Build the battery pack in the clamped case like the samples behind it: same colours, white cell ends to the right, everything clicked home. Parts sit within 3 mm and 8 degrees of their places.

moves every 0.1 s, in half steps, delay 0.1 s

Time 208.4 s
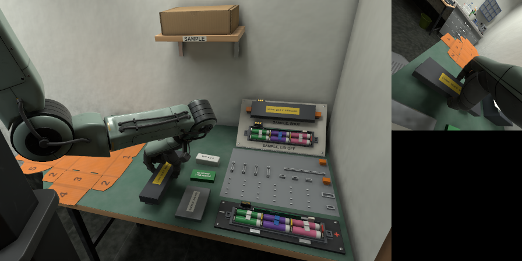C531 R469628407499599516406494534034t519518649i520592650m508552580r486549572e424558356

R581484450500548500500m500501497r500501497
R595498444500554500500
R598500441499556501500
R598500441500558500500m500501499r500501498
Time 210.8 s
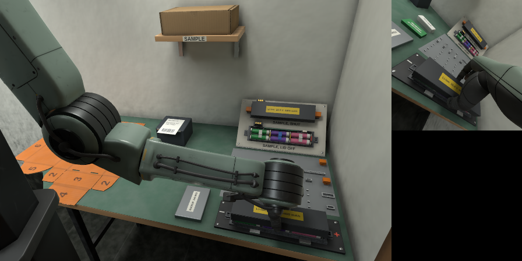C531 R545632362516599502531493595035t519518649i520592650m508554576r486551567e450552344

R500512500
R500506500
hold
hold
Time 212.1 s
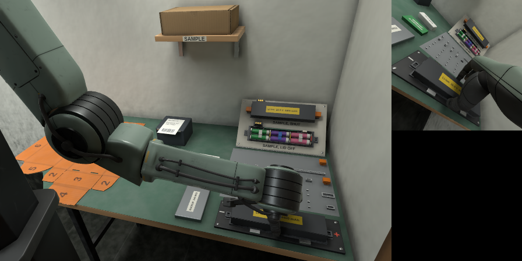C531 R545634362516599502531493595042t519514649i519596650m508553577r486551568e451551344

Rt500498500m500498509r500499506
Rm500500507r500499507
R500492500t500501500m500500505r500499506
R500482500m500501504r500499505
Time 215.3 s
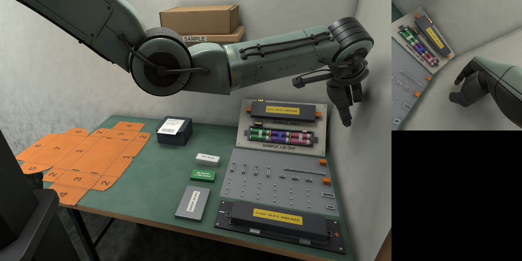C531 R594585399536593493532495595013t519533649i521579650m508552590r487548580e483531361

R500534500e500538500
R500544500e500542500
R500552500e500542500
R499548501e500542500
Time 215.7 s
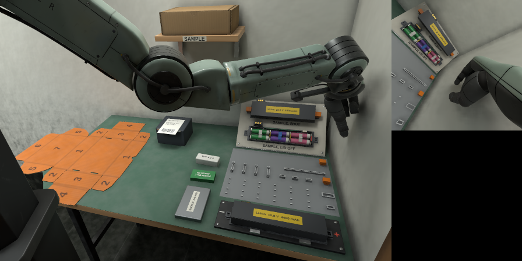C531 R594595399536593493532495595013t519533649i521579650m508552590r487548580e484540361

R499544501e499542499
R500542500e499542499
R499540499e499542499
R500536500e499540499
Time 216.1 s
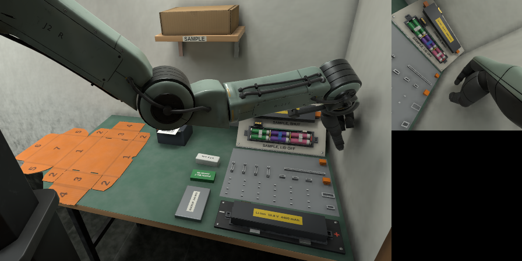C531 R594605400536593493532495595013t519533649i521579650m508552590r486548580e483550361

R500538500e500540500
R500540500e500540500
R500542500e500540500
R500538500e500540500
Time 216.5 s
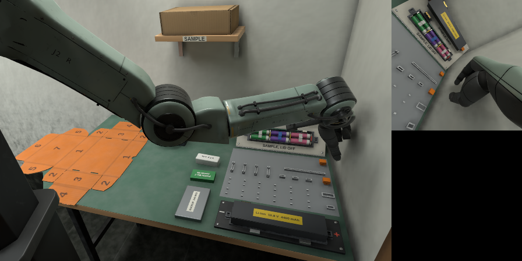C531 R594614400536593493532495595013t519533649i521579650m508552590r486548580e483559361

R500540500e500542500
R500540500e500542500
R500540500e499542499
R500540500e499542499
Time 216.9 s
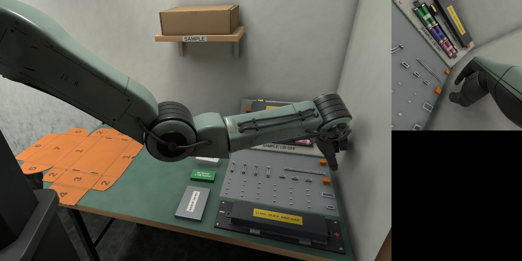C531 R594623400536593493532495595013t519533649i521579650m508552590r486548580e484568361

R499542499e499542499
R499540499e499542499
R499534501e500542500
R499524501e500538500
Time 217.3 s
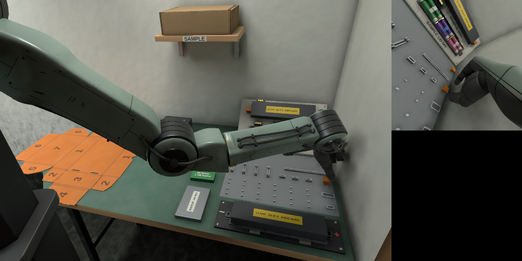C531 R594632399536593493532495595013t519533649i521579650m508552590r486548580e483577361

R500514500e500524500
hold
hold
hold
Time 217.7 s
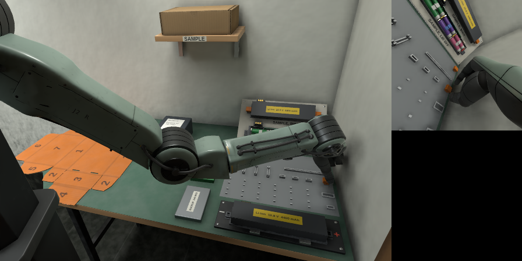C531 R594633399536593493532495595013t519533649i521579650m508552590r486548580e483580361

hold
R501508501
R503516500
R503518500501500501500
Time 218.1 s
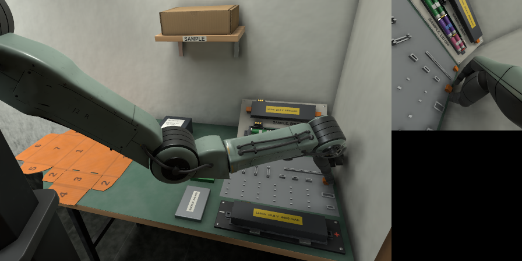C531 R595635400536593493532495595013t519533649i521579650m508552590r486548580e484580361

R501518499
R500518500
R500516500
R500508500
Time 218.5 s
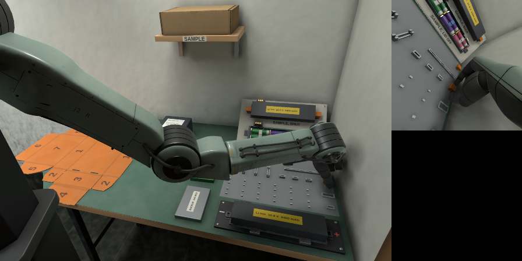C531 R595639400535593494532494595013t519533649i521579650m508552590r486548580e485579361

R500502500
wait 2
Rt500502500i500499500
Rt500505500i500496500
hold
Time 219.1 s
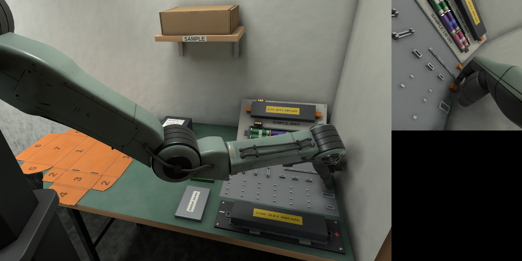C531 R595639400535593494532494595011t520535649i521578650m508552590r486548580e485579361

Rt500504500i500496500
Rt500504500i501496500
Rt500504500i501496500
Rt500504500i501495500
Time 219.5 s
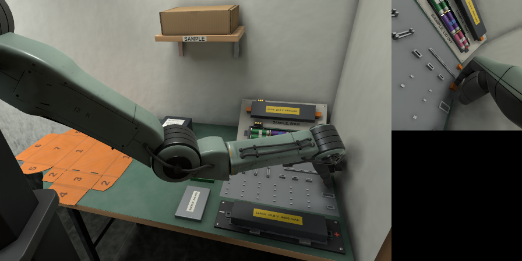C531 R595639400535593494532494595004t520539649i521574650m508552590r486548580e485579361

Rt500502499i500497499m500500499r500500499
Rt500505498i500494498m500500496r500500496
hold
Rt501508498i501494498m500500496r500500496
R500492500m500500496r500500497
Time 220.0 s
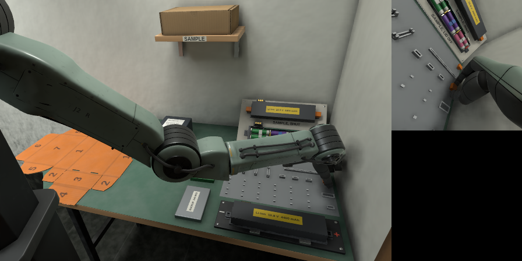C531 R595639400535593494532494595004t519539648i521572650m508552586r487548576e485579361

R500480500m500500496r500500497
R500468500m500500496r500501497
R497460497
R491452480m500500497r500501497
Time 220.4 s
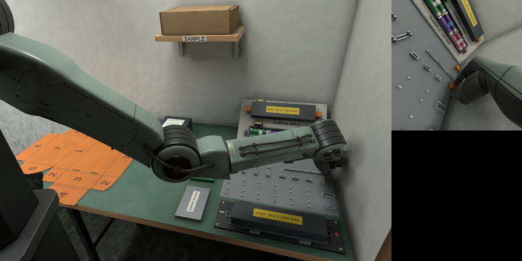C531 R595634399535593494532494595003t520540648i521573650m508553581r486549572e484580361

R482452458
R472470426m500501498r500501498
R462490400
R458500393
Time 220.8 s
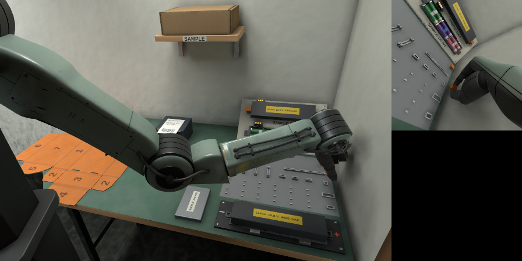C531 R590626387536593494532494595003t520540648i521573650m508553579r486550570e478586354

R457502392
R457502392
R460504395500502503500
R467512413
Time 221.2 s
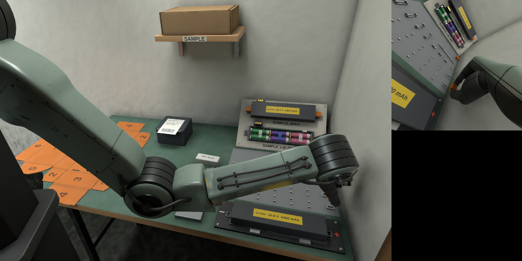C531 R581626364536593494532494595004t520540648i521573650m508554578r486550570e470591344

R476520438
R488526469
R496526490
R500516500
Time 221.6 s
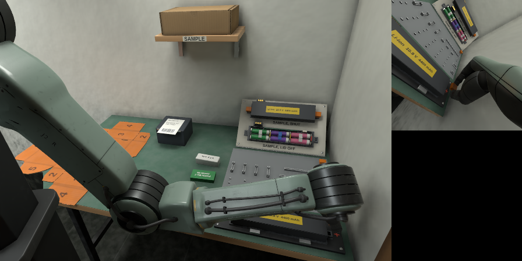C531 R576631353535594494533494594004t520540648i521573650m508554578r486550569e468593341

hold
hold
hold
R499504499499502499500
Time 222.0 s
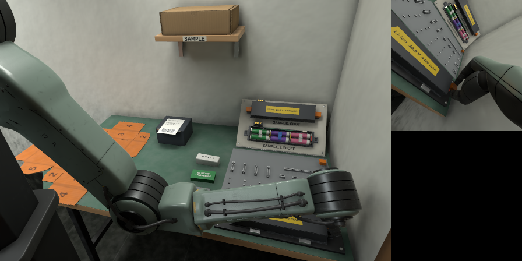C531 R576632353535594494533494594004t520540648i521573650m508554578r486550569e468593341

R497510500
R497516500
R499516499
R499514499
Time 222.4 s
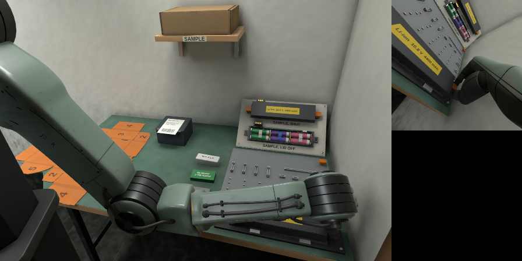C531 R576635352535593493533495594004t520540648i521573650m508554578r486550569e466594341

R500512500
hold
hold
hold
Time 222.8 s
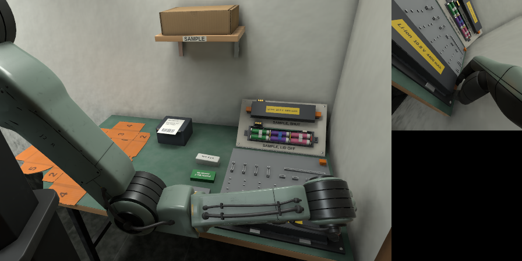C531 R576636352535593493533495594004t520540648i521573650m508554578r486550569e466594341

hold
Rt501505499i501495499
Rt500502500i500498500
Rt500499500i500501500
hold
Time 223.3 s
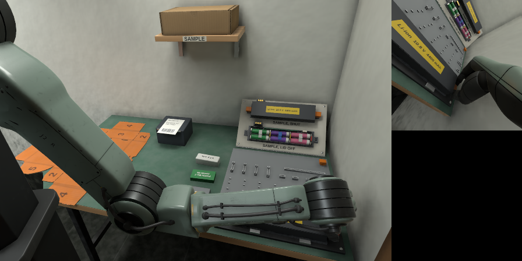C531 R576636352535593493533495594005t519539649i521574650m508554578r486550569e466594341

Rt500499500
Rt500499500i500501500
Rt500497500i499503500
Rt500494500i499506500m500500502r500499503
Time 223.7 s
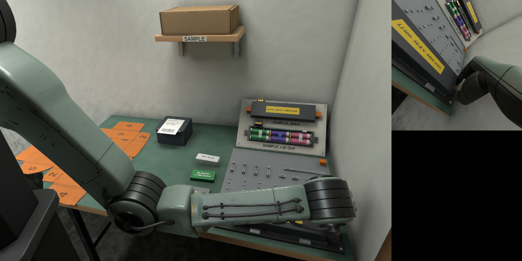C531 R576636352535593493533495594007t519538649i521575650m508554578r486550569e466594341

Rt500493500i499504500m500499506r500499506
Rt501494500m500501505r500499507
R499498501t501498500m500502505r500499506
R499488501t500501500m500501504r500499504
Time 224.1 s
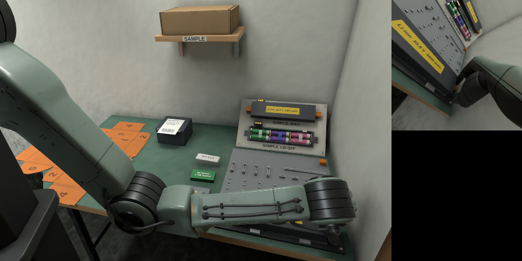C531 R576636352535593493534495594016t520531649i520580650m508554584r487549577e466594341

R500476500
R501468499
R502466504m499499502r500500501
R511468532
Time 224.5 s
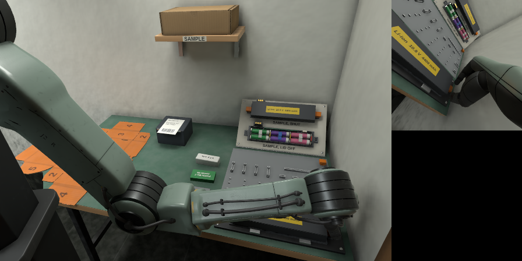C531 R576630353535593493534495594015t519532649i520579650m508554587r487548579e467593341

R523476563499500499500
R533486587m500499502
R536496601500502497500
R538500605498502496500m500500501
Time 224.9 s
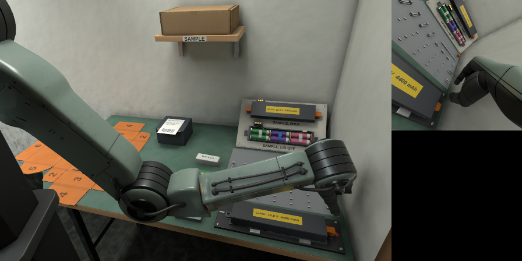C531 R583627371536593492534495594014t519533649i520579650m508552590r487548580e472591348

R538500605
R539498607500500494500
R538498605
R536500607501502496500
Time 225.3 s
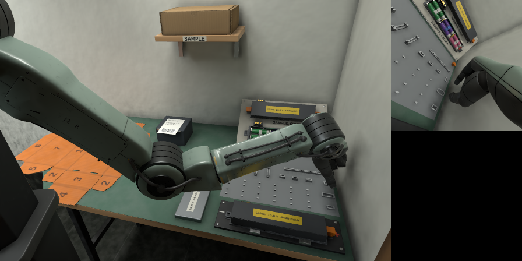C531 R591627394538592491534495594014t519533649i520579650m508552590r487548580e479585359

R539500607500502494500
R538500605
R535504600
R524524570501500496500
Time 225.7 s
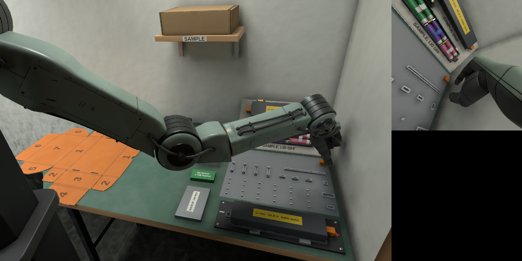C531 R600627418540591490535495593014t519533649i520579650m508552590r487548580e488574371

R515540539
R505534515
R503514503
hold
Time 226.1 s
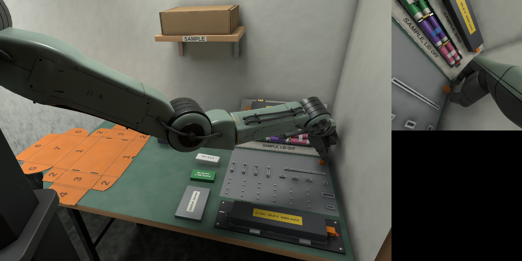C531 R602634423541591490535494593014t519533649i520579650m508552590r487548580e490570374

hold
hold
R490508499
R484514499
R489518500497500500500
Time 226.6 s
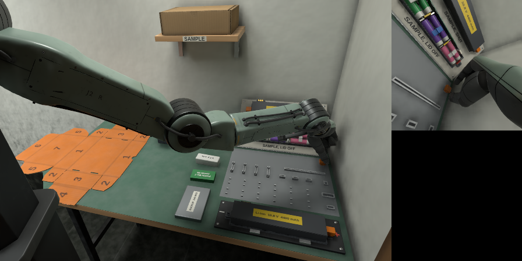C531 R600635423541591490535494593014t519533649i520579650m508552590r487548580e488572374

R497516500
R500516500500500500500
R500516500
hold
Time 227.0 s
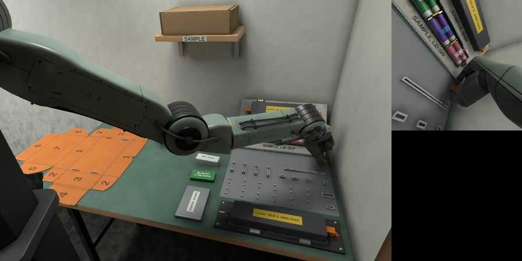C531 R600639423541591490535495594014t519533649i520579650m508552590r487548580e489571374

R500502500
hold
hold
Rt500501500i500498500
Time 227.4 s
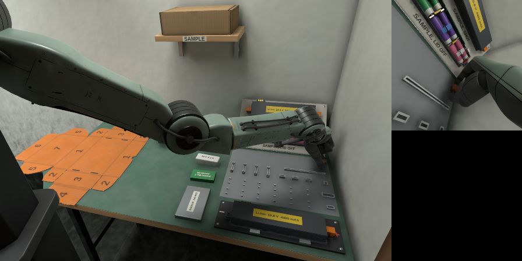C531 R600639423541591490535495594014t519533649i520579650m508552590r487548580e489571374

Rt500505500i500495500
hold
Rt500504500i501494500
Rt500504500i501495500
Rt500504500i501494500
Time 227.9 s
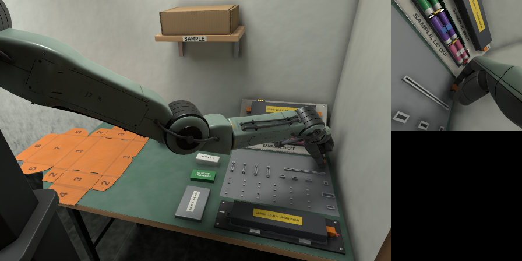C531 R600639423541591490535495594006t520538649i521574650m508552590r487548580e489571374

Rt500504500i500500499
Rt500502499i500496498
Rt501505498i501492497m500500497r500501497
Rm500499496r500500496
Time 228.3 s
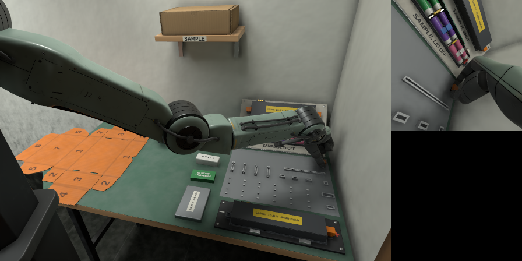C531 R600639423541591490535495594004t519539649i521573650m508553590r487548580e489571374

R500498500m500500496
R499490499i501493499m500500496r500500497
R499480499t500506499m500500496r500500497
R499470499m500500496r500500497
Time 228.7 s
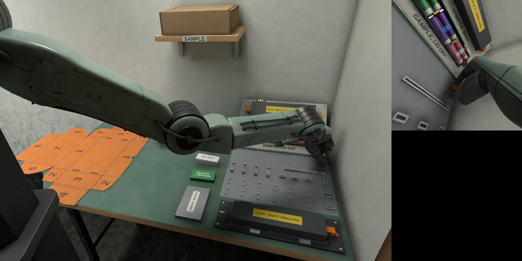C531 R600638423541590490535495594004t520539648i521572650m508553584r487549575e488572374

R497462500i501494498m500500496r500501497
R483458492
R467460482m500500497r500501497
R457466473
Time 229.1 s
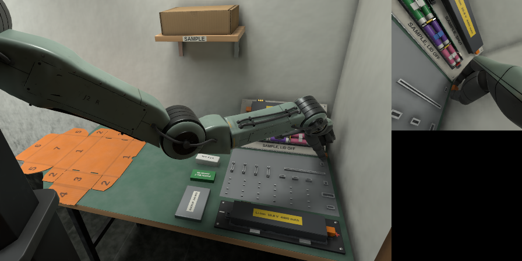C531 R597630422541590490535495594004t519538649i521571650m508553580r487550571e483578372

R444480466
R433496460
R427502455
R420502451
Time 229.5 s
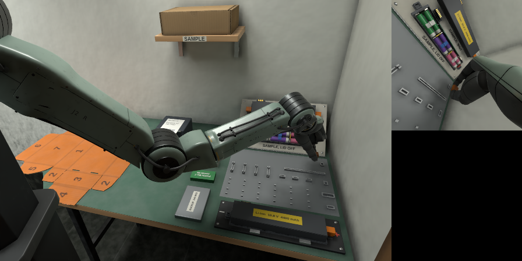C531 R584626414542590490535494594004t519539649i521571650m508553579r487550570e470590366

R410502447
R401502441
R394502437
R391502434
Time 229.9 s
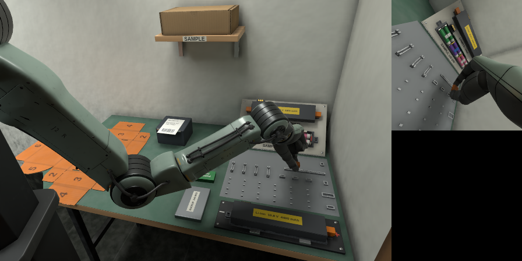C531 R563626402542590490535494594004t519539649i521571650m508553579r487550570e450602359

R388502435
R388502435
R388502435
R390504433
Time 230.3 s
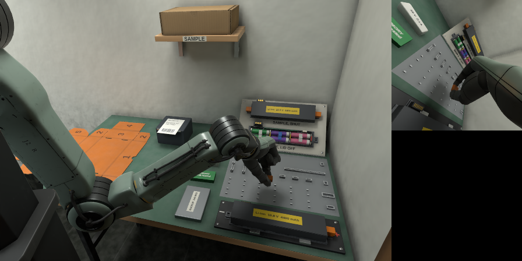C531 R538625387542590490535494594004t519539649i521571650m508553579r487550570e427609352

R390504433
R404508444
R425518456
R456528474
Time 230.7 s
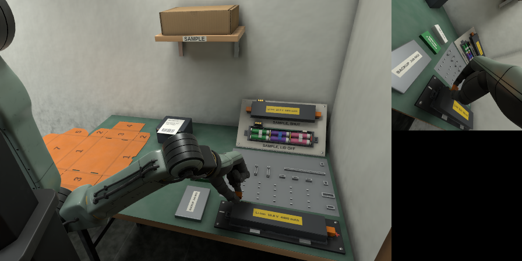C531 R516627374542590490535494594004t519539649i521571650m508553579r487550569e405609351

R484534490
R499532499
R501524499
R500512500
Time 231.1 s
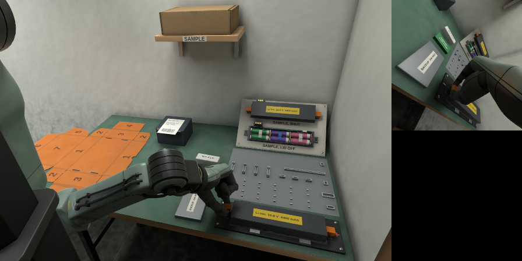C531 R512633371541591490535495594004t519539649i521571650m508553579r487550569e401609351

R500506500
R500502500
hold
hold
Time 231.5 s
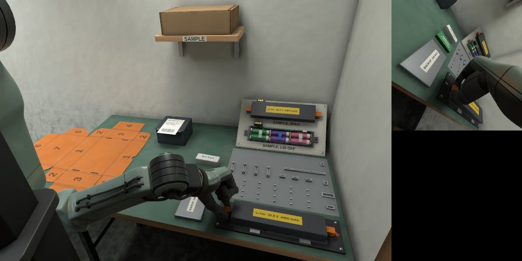C531 R512634371541591490535495594004t519539649i521571650m508553579r487550569e401609351

R501502501499502501500
R506504503499504501500
R506506503
R503510500
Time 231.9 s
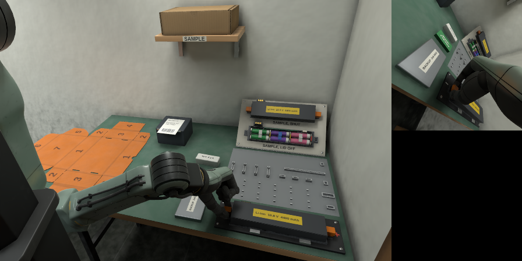C531 R513635372540591488537496593004t519539649i521571650m508553579r487550569e402609351

R500508500
hold
hold
Rt501506498i501495499m500501499r500501500
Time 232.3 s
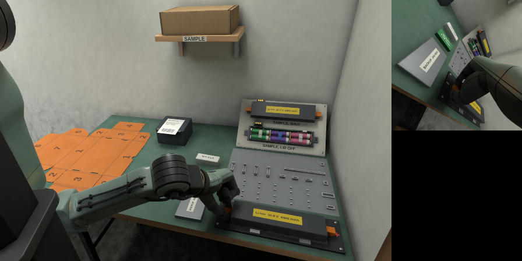C531 R513636372540591488537496593004t519539649i521571650m508553579r487550569e401609351

Rt500503499i500498499
Rt500499500i500500499m500499500r500499500
Ri500500499m500499501r500499500
Rt500499500i500501500
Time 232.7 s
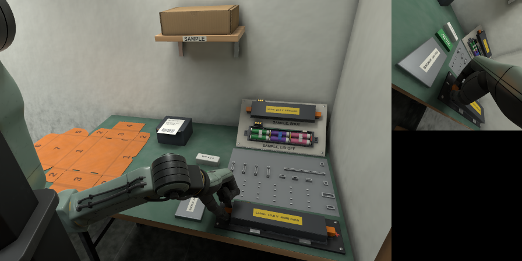C531 R513636372540591488537496593006t519537649i521573650m508553578r487550570e401609351

Rt500499500
Rt500498500i499502500
Rt500495500i499506500m500500502r500500502
Rt500496500m500501504r500499505
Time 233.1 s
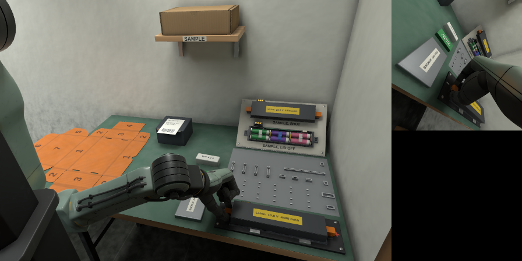C531 R513636372540591488537496593009t519535649i521575650m508553579r487549570e401609351

Rm500500505r500499507
Rm500501505r500499507
R500490500m500501504r500500505
R500478500m500500503
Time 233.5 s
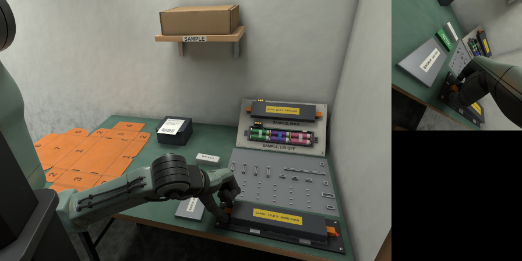C531 R513636372540591488537496593015t519533649i520580650m508553585r487548578e401609351

R500466500m500500503
R501460499r500500501
R521462492510506501500m500500502
R549466481523514502500
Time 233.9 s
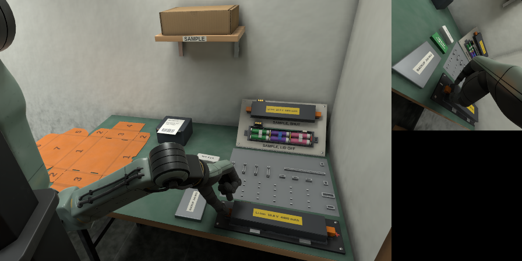C531 R515627371540591490539493592015t519533649i520580650m508553588r487548580e406610351

R576478470534520502500m500499502
R594492463545526502500
R597498460547528500500
R591500463544526500500
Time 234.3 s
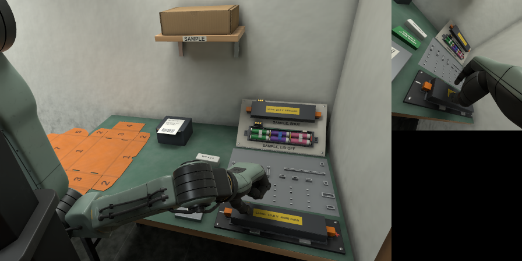C531 R534625365538592512555467577014t519533649i520580650m508552590r487548580e420609349

R567504473533520501500
R538510484518512498500
R517510494508506497500
R504504498
